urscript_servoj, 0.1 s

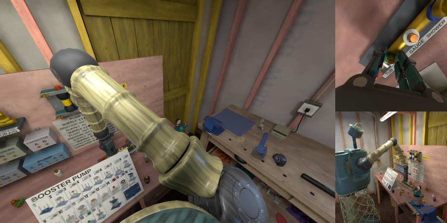R joints 120 -8 -2 97 14 -24 66, 759 -175 73, -1 0 -100, -96 -29 1, 30. Torso joints 756. Base. Head -49 35. Camera 108 -67 821, 53 -62 -58, -76 -65 0
servoj([2.0926, -0.1369, -0.0412, 1.6843, 0.2492, -0.4271, 1.1504])
rq_move(186)
set_torso([0.756])
set_base([0.000, 0.000, 0.0000])
set_head([-0.8595, 0.6185])

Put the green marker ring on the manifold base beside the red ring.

servoj([2.0902, -0.1360, -0.0413, 1.6826, 0.2491, -0.4266, 1.1498])
rq_move(128)
set_base([0.000, 0.000, -0.0002])
set_head([-0.8584, 0.6185])
